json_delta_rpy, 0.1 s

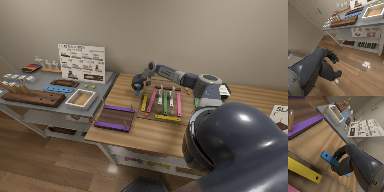R 621 -351 70, 12 -11 -99, 68 73 0, 19, tips 15 30 124, 23 64 125, 6 63 125, -9 40 58, -21 40 52. L 385 410 221, 0 0 -100, -99 -17 0, 32, tips 15 -23 124, 23 -70 125, 7 -70 125, -10 -40 66, -22 -39 59. Base. Head -34 46. Camera 99 -46 619, 57 -39 -72, -56 -83 0

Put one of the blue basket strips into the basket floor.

{"right": {"position": {"x": -3.1, "y": 24.5, "z": 6.7}, "rotation": {"roll": 0.1, "pitch": -0.1, "yaw": -0.3}, "grip": 0.04}, "left": {"grip": 0.34}}
